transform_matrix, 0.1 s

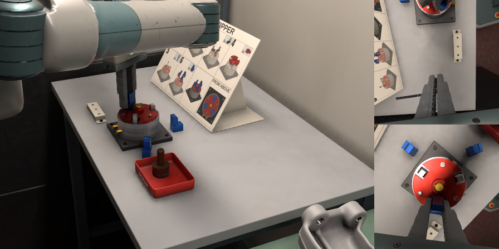R 506 184 94, 0 0 -100, -95 -31 0, 23. L 574 367 227, 0 -1 -100, -99 14 0, 4. Base. Camera -148 -961 735, 53 70 -48, 80 -60 1
right matrix: 0.307 -0.952 0.004 0.506 -0.952 -0.307 -0.001 0.184 0.002 -0.003 -1.000 0.094; gripper: 0.023
left matrix: -0.137 -0.991 0.000 0.574 -0.991 0.137 -0.005 0.367 0.005 -0.001 -1.000 0.227; gripper: 0.004
base: 0.000 0.000 0.000

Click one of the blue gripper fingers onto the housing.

right matrix: 0.308 -0.951 0.001 0.506 -0.951 -0.308 -0.001 0.184 0.001 0.000 -1.000 0.085; gripper: 0.000
left matrix: -0.137 -0.991 -0.001 0.575 -0.991 0.137 -0.006 0.367 0.006 0.001 -1.000 0.226; gripper: 0.000
